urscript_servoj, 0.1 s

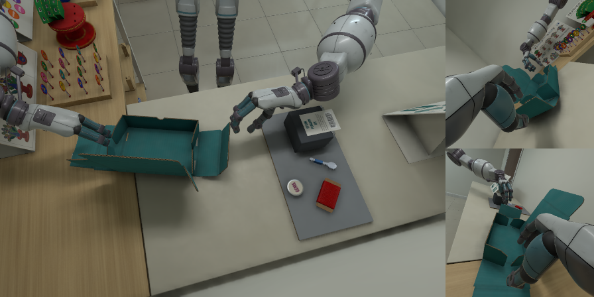R joints 62 51 -56 74 119 -68 -65, 702 -281 933, -12 32 -94, 30 91 27, 75, tips 22 2 154, 30 99 155, 6 98 155. L joints 33 49 -34 101 113 -37 -80, 654 153 940, 40 -49 -77, -18 79 -59, 43, tips 21 -26 153, 30 -90 155, 6 -90 154. Torso joints 547. Base. Camera 1036 75 1633, -40 2 -92, -4 100 4
servoj([1.0762, 0.8816, -0.9759, 1.2975, 2.0832, -1.1803, -1.1430]) # right
rq_move(93) # right
set_thumb([0.022, 0.002, 0.154]) # right
set_index([0.030, 0.099, 0.155]) # right
set_middle([0.006, 0.098, 0.155]) # right
servoj([0.5729, 0.8529, -0.5940, 1.7637, 1.9788, -0.6414, -1.3972]) # left
rq_move(163) # left
set_thumb([0.021, -0.026, 0.153]) # left
set_index([0.030, -0.090, 0.155]) # left
set_middle([0.006, -0.090, 0.154]) # left
set_torso([0.547])
set_base([0.000, 0.000, 0.0000])

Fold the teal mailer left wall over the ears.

servoj([1.1182, 0.8478, -0.9912, 1.2787, 2.0373, -1.2272, -1.2681]) # right
rq_move(118) # right
set_thumb([0.022, 0.013, 0.154]) # right
set_index([0.030, 0.094, 0.155]) # right
set_middle([0.006, 0.095, 0.155]) # right
servoj([0.5746, 0.8541, -0.5928, 1.7658, 1.9792, -0.6414, -1.3961]) # left
rq_move(162) # left
set_thumb([0.021, -0.027, 0.153]) # left
set_index([0.030, -0.089, 0.155]) # left
set_base([0.000, 0.000, -0.0001])
